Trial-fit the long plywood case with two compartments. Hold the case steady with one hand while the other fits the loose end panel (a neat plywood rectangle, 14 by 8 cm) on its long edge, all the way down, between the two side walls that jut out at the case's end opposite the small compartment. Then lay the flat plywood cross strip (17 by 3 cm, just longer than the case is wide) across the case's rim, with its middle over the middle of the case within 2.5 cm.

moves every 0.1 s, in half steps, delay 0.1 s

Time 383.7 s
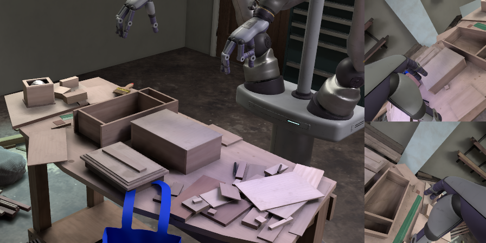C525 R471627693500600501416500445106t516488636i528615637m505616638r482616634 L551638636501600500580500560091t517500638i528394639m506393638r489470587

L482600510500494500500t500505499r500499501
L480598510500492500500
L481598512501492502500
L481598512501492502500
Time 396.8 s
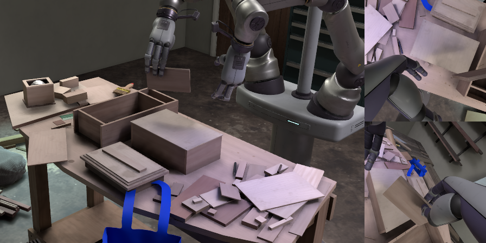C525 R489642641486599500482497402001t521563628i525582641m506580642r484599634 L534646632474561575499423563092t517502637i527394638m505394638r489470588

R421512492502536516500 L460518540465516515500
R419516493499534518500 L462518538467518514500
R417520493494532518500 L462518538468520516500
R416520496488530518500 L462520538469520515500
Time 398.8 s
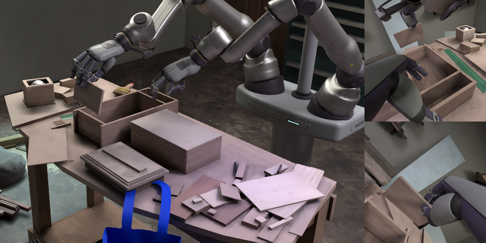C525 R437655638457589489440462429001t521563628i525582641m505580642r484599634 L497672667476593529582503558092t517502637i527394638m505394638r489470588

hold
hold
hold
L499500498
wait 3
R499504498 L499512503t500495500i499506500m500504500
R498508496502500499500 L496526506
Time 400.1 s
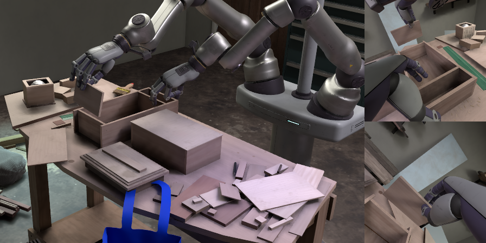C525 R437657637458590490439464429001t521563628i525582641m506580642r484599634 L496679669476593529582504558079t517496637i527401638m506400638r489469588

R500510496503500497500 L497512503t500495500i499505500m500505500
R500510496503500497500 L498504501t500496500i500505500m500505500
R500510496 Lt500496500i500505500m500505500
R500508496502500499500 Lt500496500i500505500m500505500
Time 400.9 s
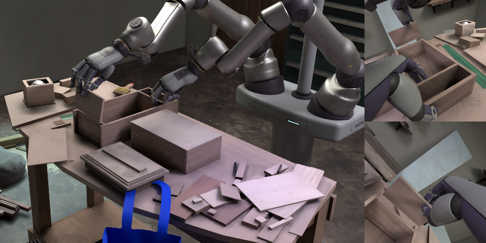C525 R437661636461592493439468428001t521563628i525582641m506580642r484599634 L495682669476593529581504558058t517487637i526413638m505412638r489470588

Lm500506500
Lt500495500i500503500m500502499
Lt500484498i499508499m500507497r500501496
Lt501474496i499513498m500511496r500502495
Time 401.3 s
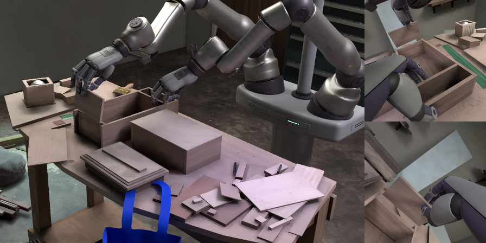C525 R437661636461592493439468428001t521563628i525582641m505580642r484599634 L495682669476593529581504558057t517488637i526412638m505417638r489470588

L501500502t501473495i499513498m500513496r500501495
L501500502t501472495i499515498m500515496r500501495
Lr500501495
L500500500500502500500r500501495
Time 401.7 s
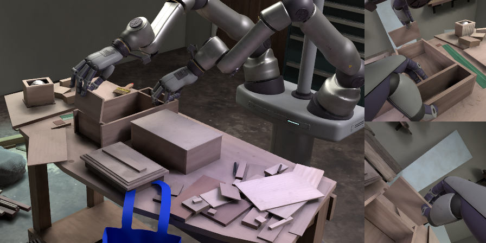C525 R437661636460592493439468428001t521563628i525582641m506580642r484599634 L495682670476593529581504558053t517485637i526414638m506417638r489471582

Lr500501495
Lr500501495
Lr500500495
R501504502
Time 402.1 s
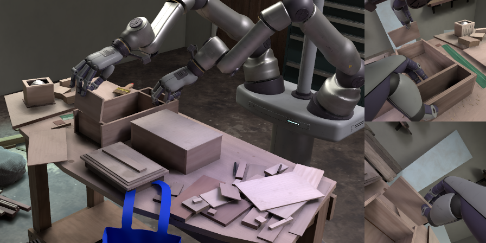C525 R437661636460592493439468428001t521563628i525582641m505580642r484599634 L495682670476593529582504557053t517486637i526415638m505418638r489472575

R503508503 Lr500500496
R503510503501500497500
R502510499
R501510497502498499500
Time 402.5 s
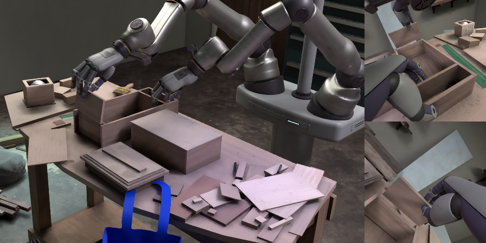C525 R438662636461592493438469428001t521563628i525582641m505580642r484599634 L495682670476593529582504557053t517486637i526415638m506418638r489472571

R501506497502500499500
R501502497501500497500
hold
R498502501499500498500
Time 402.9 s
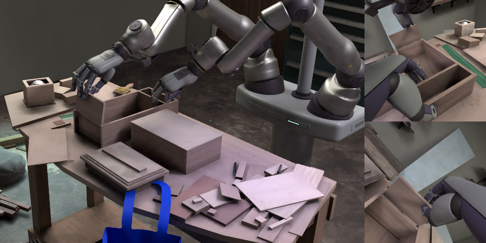C525 R438664635462592494438471427001t521563628i525582641m506580642r484599634 L495682669476593529582504557053t517486637i526415638m505418638r489473570

R498504501497500497500
R496506502497500497500
R496508502497498497500
R496510502497498497500
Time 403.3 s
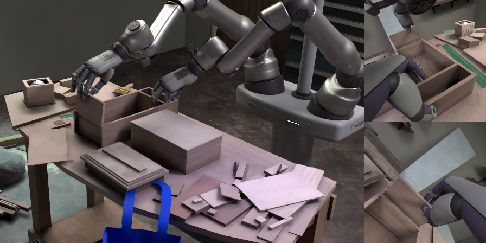C525 R438665636464593493438471427001t521563628i525582641m506580642r484599634 L495682670476593529582504557053t517486637i526415638m505418638r489473570

R497512503497500497500
R498512501498500496500
R498512501
R497508499
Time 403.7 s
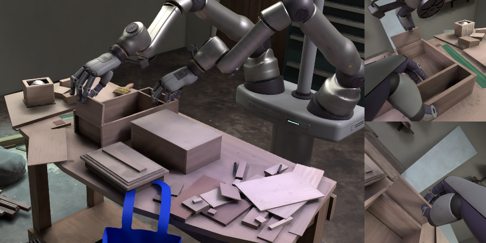C525 R437667636466594491438471427001t521563628i525582641m506580642r484599634 L495682670476593529582504557053t517486637i526415638m505418638r489473570

hold
R500500500
hold
hold
R498510501501500497500
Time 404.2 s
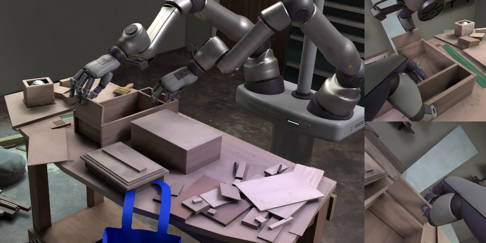C525 R437668636467594491438471427001t521563628i525582641m505580642r484599634 L495682669476593529582504557053t517486637i526415638m505418638r489473570

R497518499504500494500
R497524497506500493500
R497524497506500493500
R497524497507502495500
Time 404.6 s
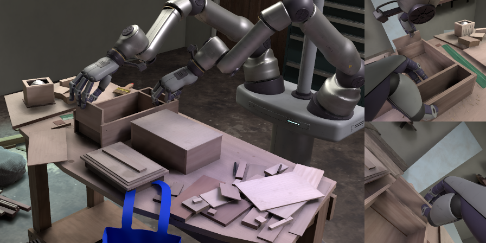C525 R436672636470595493437475427001t521563628i525582641m506580642r484599634 L495682669476593529582504557053t517486637i526415638m506418638r489473570

R500520496505500496500
R502518499503500497500
R501514502
R501510502502500499500
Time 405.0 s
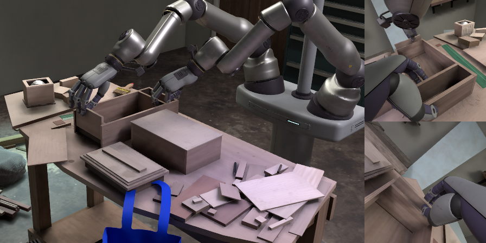C525 R436677636473596497436480426001t521563628i525582641m506580642r484599634 L495682670476593529582504557053t517486637i526415638m506418638r489473570

R502506504
R503502501
hold
hold
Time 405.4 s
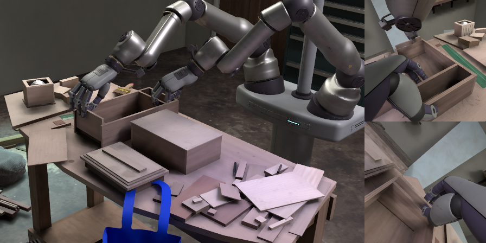C525 R436678636474596497436480426001t521564627i525583641m506580642r484599634 L495682670476593529582503557053t517486637i526415638m505418638r489473570

Rt496477509i500501500m500499500
Rt500479508i500501500m500499500
Rt502477509i500501500m500499500
Rt501480505i500499500m500499500
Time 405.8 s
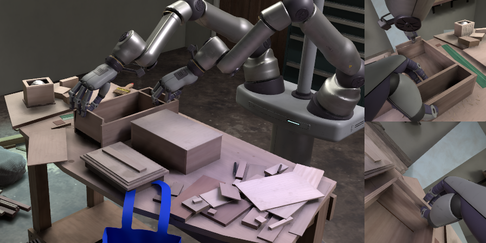C525 R437678636474596497436480426014t519552633i525583641m506581642r484599634 L495682670476593529582503557053t517486637i526415638m505418638r489473570

Rt497485502i500499500m500499500
Rt496489500 Lt500472495m500513497
Rt497495499
hold
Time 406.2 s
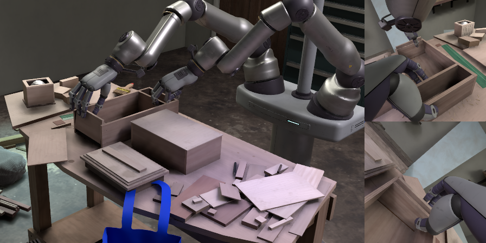C525 R437678636474596497436481426035t519531637i525583641m506581642r484599634 L495682670476593529582503557053t517486637i526415638m506418638r489473570

hold
Rt499500500
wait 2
R501506502
R501512502
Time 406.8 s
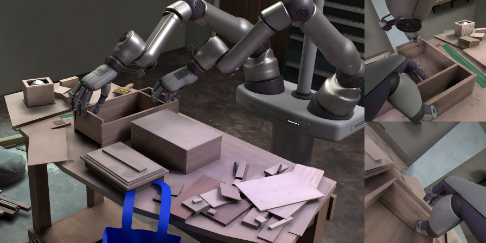C525 R437678636474596497436480426037t517529637i525583641m505581643r484599634 L495682670476593529582504557053t517486637i526415638m506418638r489473570

R500516500
R500520500
R501518502
R500514500
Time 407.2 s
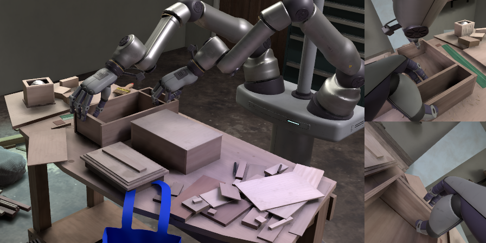C525 R437682636474596498436481426038t517529637i525584642m505582643r484599634 L495682670476593529582504557053t517486637i526415638m505418638r489473570

R500512500m500499499
R500512500
hold
Rm500499500
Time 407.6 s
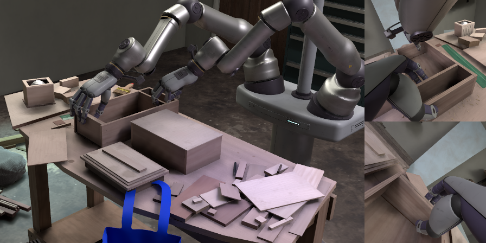C525 R437684636474596497436481426038t517529637i525585642m505582642r484599634 L495682670476593529582504557053t517486637i526415638m505418638r489473570

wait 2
Ri500499500 Lt500486498i500507499m500507498
Ri500499500m500500499 Lt500499500i500499500m500499500
Rt500499500i500501500m500501500r500501500 Lt500501500
Rt500498500i500502500m500502500r500502500 Lt500501500i500498500m500498500
Rt500497500i500502499m500503500r500503500 Lt500501500i500498500m500498500
Rt500496500i500503499m500504499r500504500 Lt500502500i500497500m500497500
Rt500491500i500504498m500505498r499508500 Lt500506500i501494500m500490500r500500507
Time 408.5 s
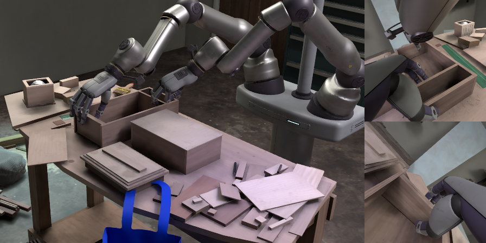C525 R437684636474597498436481426042t517527637i526587641m506584642r484600634 L495682670476593529582503557058t517489637i526413638m505416638r489473570

Rt500485500i501507497m500506497r499511500 Lt500504500m500492500r500499510
Rt500482500i501508497m500509497r499510500 Lt500501500r500498514
Rt500488500i500504499m500506498r499508500 Lt500498500r500498510
Rt500495500i500500499m500503499 Lr500498507
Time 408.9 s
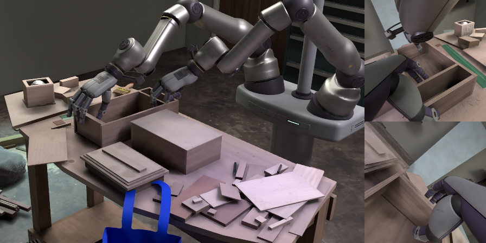C525 R437684636474596497436481426064t517513637i526594638m506591639r483611634 L495682670476593529582504557069t517493637i526407638m506407638r489472580

Rt500501500i500498500
R500488500i500498500m500499500r500499500 Lm500500499r500499502
R500468500497500503500r500497500
R503448503495500504500r500496500 L504490498
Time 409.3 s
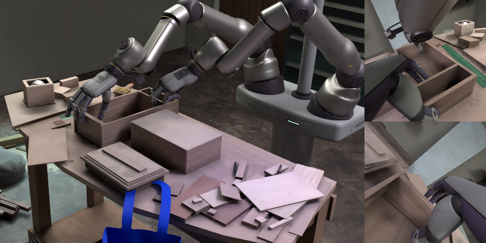C525 R437683636474596497436481426069t517509637i526594638m505594638r482616634 L495682670476593529582503557068t517491637i526407638m506407638r489470587

R506436508495500504500r500496500 L510470492r500500501
R516428522496500502500r500496500 L512452482
R531428543498500496500r500496500 L513440473498498501500
R542430558499498492500r500496500 L506442456494496500500
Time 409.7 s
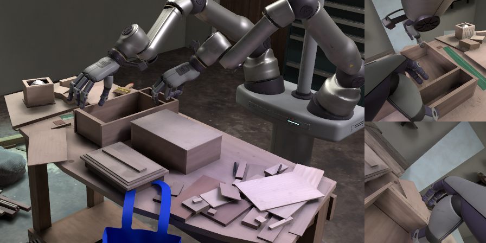C525 R438670638471596494436476427068t517509637i526593638m506593638r483611634 L497676667476593529582504557068t517491637i526407638m506407637r489470588

R545434566501498491500r500496500 L489454431488494498500
R547438571502500488500r500495500 L476468412485492500500
R552440572502500488500r500495500 L473478405481492501500
R555444575500498489500r500495500 L470484398480490500500
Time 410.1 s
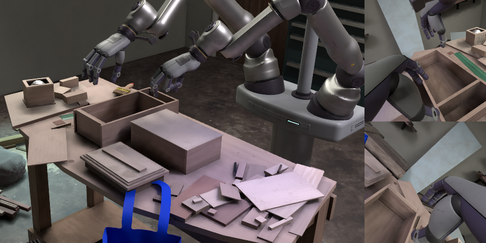C525 R447654652477597493435480426068t517509637i526593638m506593638r483605634 L495666653475594521580508560068t517491637i526407638m506407637r489470588

R555450579500498489500r500496500 L468490398480490500500
R555454581502498488500r500496500 L468498398479490502500
R557460580502498488500r500496500 L468504398479488502500
R557468580502498488500r500495500 L467510399481490501500
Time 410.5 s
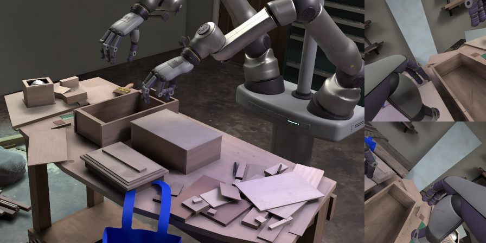C525 R459642669484598493435484426068t517509637i526593638m505593638r484600634 L488664630473596506575517564068t517491637i526407638m506407637r489470588

R557476580502498488500r500495500 L467518401481490501500
R551482570502498488500 L470526402479490502500
R538488556502500490500 L468532403479490502500
R522496532501500493500 L469538405481490501500
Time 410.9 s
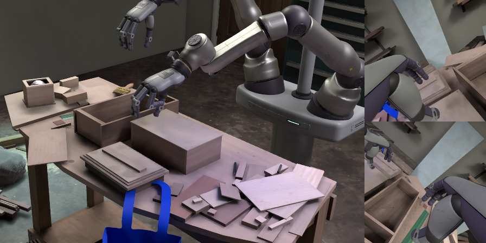C525 R471636686491599493435489425068t517509637i526593638m505593638r484594634 L482667608473596490571526566068t517491637i526407638m506407637r489470588

L469542411484490502500
R501502502 L474540422484492502500
L480532441487494501500
L488518466492496501500
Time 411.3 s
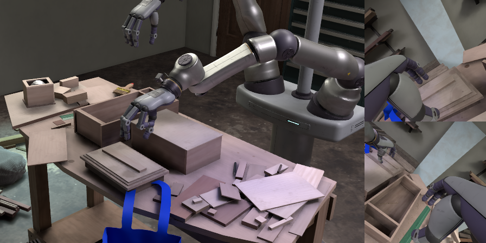C525 R474636691494600493435491425068t517509637i526593638m505593638r484594634 L476676588474594477566535567068t517491637i526407638m505407637r489470588

L493508488
hold
hold
hold
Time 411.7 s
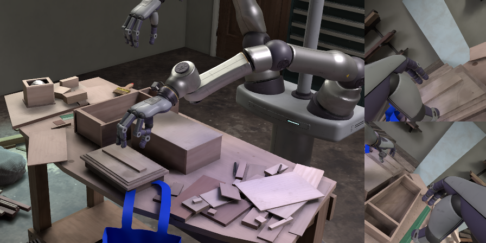C525 R474636691494600493435491425068t517509637i526593638m506593638r484594634 L474678583474593473565537566068t517491637i526407638m506407637r489470588

hold
Lt499491500
Lt498482500
Lt498480500
Lt501475495
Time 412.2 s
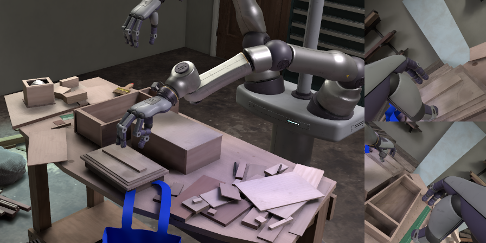C525 R474636691494600493435491425068t517509637i526593638m506593638r484594634 L474678583474593473565537566059t516483637i526407638m505407637r489470588

Lt503476494
Lt504477493
Lt504479492
Lt504481491
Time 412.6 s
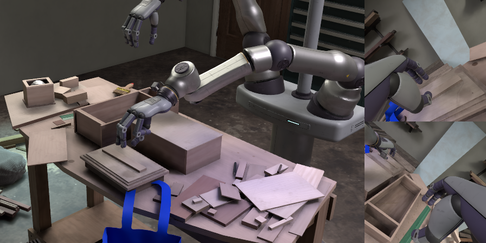C525 R474636691494600493435491425068t517509637i526593638m505593638r484594634 L474678583474593473565537566030t518453632i526407638m506407637r489470588

Lt503483491
Lt503485493
Lt503487493
hold
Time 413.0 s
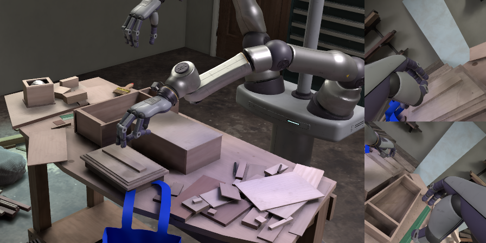C525 R474636691494600493435491425068t517509637i526593638m506593638r484594634 L474678583474593473565537566008t522431621i526407638m505407637r489470588

L499502498
L494516492
L488532488
L486540486
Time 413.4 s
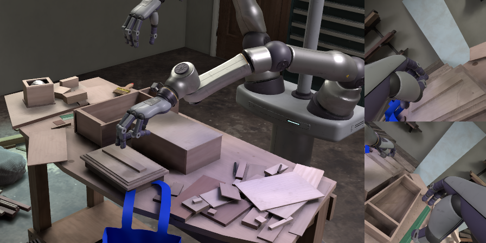C525 R474636691494600493435491425068t517509637i526593638m505593638r484594634 L473679583474593473565537566000t524423617i526407638m506407637r489470588

L488540486
L492536490
L497526497500500500500
L504512505503502497500
